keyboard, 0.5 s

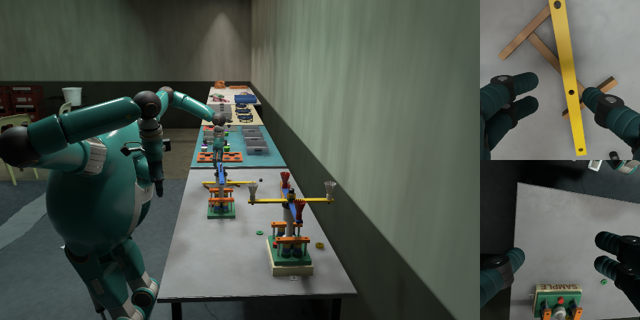R -228 369 978, 2 98 21, -28 -20 94, 60, tips 0 -39 145, 12 37 147, -12 38 146. L -105 579 1835, -1 100 0, 17 0 98, 37, tips 0 28 145, 12 -26 147, -12 -26 147. Base. Camera 1506, 0 29 96, 100 -1 0

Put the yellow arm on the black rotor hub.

L> a1 f69 w6 q12
